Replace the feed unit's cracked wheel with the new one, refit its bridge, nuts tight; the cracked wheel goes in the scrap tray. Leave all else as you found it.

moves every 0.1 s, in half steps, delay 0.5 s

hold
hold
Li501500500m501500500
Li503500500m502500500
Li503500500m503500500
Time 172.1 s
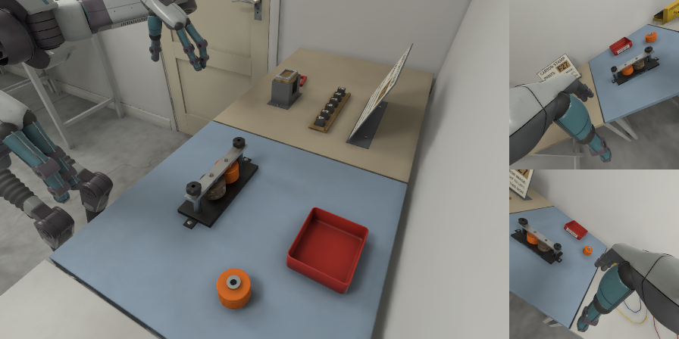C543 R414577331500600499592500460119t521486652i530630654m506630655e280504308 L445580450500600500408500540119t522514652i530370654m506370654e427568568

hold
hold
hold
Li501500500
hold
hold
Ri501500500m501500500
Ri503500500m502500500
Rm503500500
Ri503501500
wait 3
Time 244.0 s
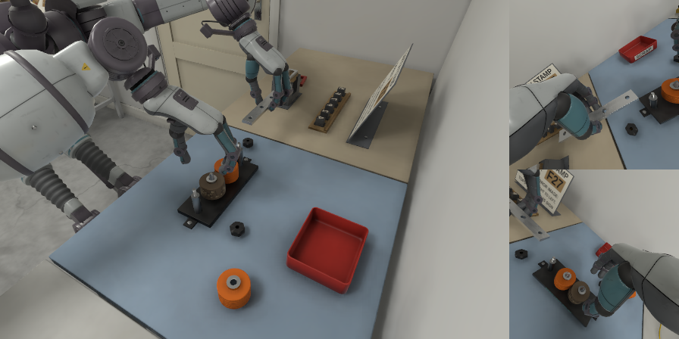C543 R473602367500600500597500474067t521514653i534602655m509602655e369574293 L507599428502600498413503549022t522463653i534421654m509420654e474558558

R504520505 Lt503471490
R504534505 Li499514496
R503544503
R501550502
R500548500t500502500i500499500m500499500
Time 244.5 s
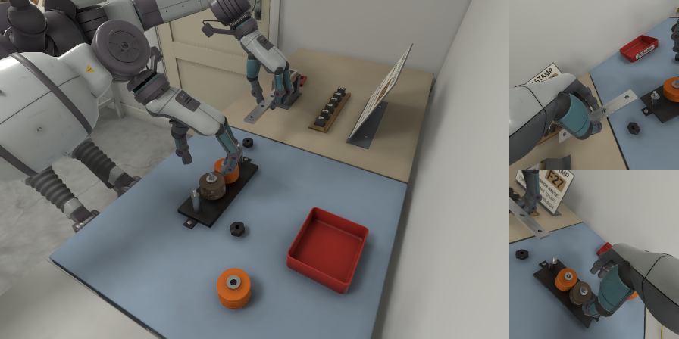C543 R474602367500600500597500474067t521514653i534602655m509602655e369574293 L507599428502600498413503549022t522463653i533421654m509421654e474557558

R500540500t500504500e493516498 Lt503472491m499513495
R500528500t500501500
R500516500i500499500m500499500 Lt502473491i498513496
R500508500 Lt502474491
hold
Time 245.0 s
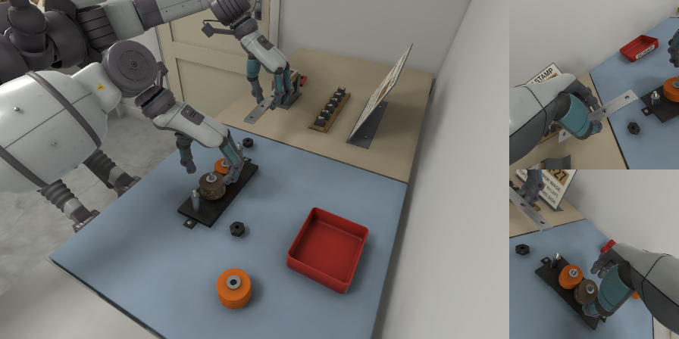C543 R474613368500600500597500474067t521514653i534602655m509602655e368581293 L507599428502600498413503549022t522463653i534420654m509421654e474557558

Rt500501500i500499500m500499500
Rt500504500i500496500m500495500
Rt500508500i500492500m500492500
Rt500510500i500490500m500495500
Rt500504500i500495500m500495500
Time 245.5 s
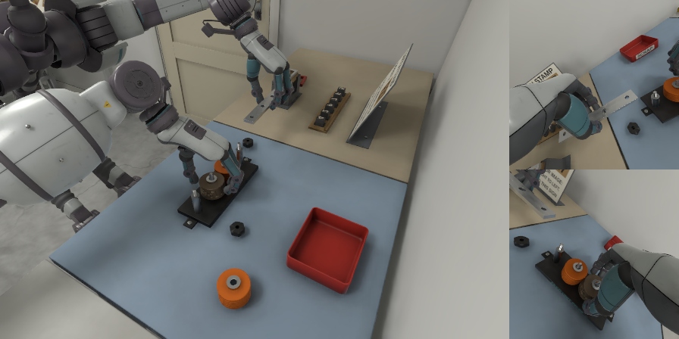C543 R474618368500600500597500474064t522516653i534600655m509600655e368582293 L507599428502600498413503549022t522463653i533420654m509421654e474557558

Rt500501500i500499500m500498500
Rt501510499i499495499m500494499
Rt501520496i499490498m500491497
Rt502523496i499488498m500489497
Rt501524495i499486498m500487497
hold
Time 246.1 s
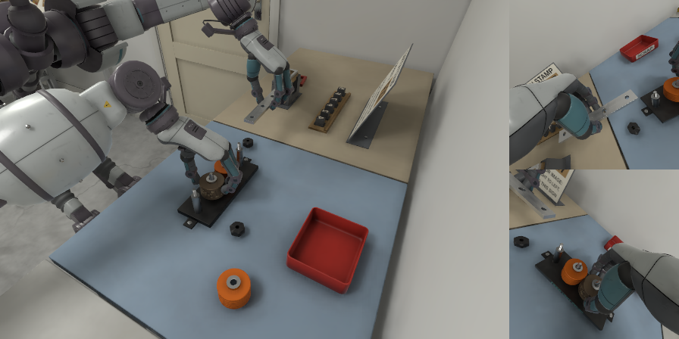C543 R474618368500600500597500474053t521521653i534594655m509594655e368582293 L507599428502600498413503549022t522463653i533420654m509421654e474557558

hold
Rt502524495
hold
R498490501
R498476501
R499458502
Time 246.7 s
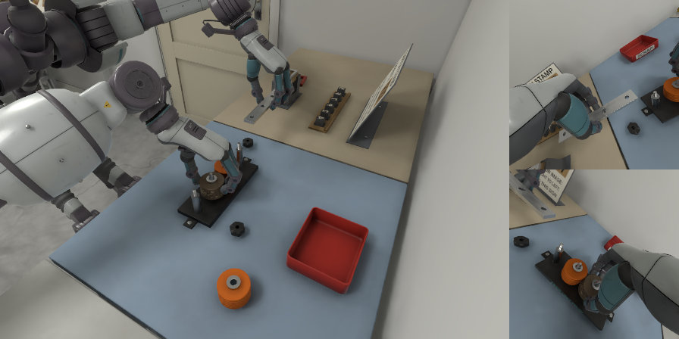C543 R474618368500600500597500474049t522523653i534593655m509592655e368582293 L507599428502600498413503549022t522463653i533420654m509421654e474557558

R499444502
R498432501e509460503
R500424500e509454503
R514430491500496500500
R533444477500490500500
R557470460500484500500
